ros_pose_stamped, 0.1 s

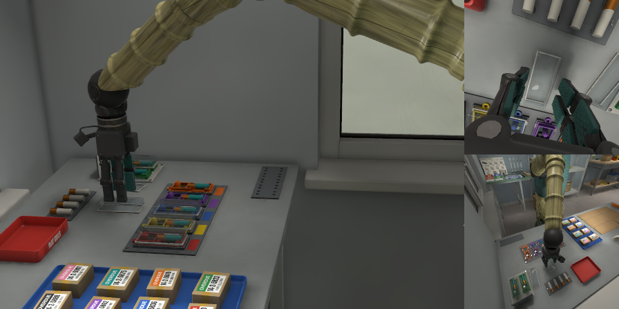R 940 -360 49, 0 0 -100, 18 -98 0, 49. Base. Camera 188 883 655, 34 -87 -35, -94 -35 -4
pose: {position: {x: 0.9395, y: -0.3600, z: 0.0492}, orientation: {x: 0.996, y: 0.089, z: -0.002, w: 0.002}}
gripper: {position: 0.0492}
base: {forward: 0.0000, left: 0.0000, turn_left: 0.000}

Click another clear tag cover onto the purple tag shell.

pose: {position: {x: 0.9401, y: -0.3593, z: 0.0428}, orientation: {x: 0.996, y: 0.093, z: 0.000, w: -0.002}}
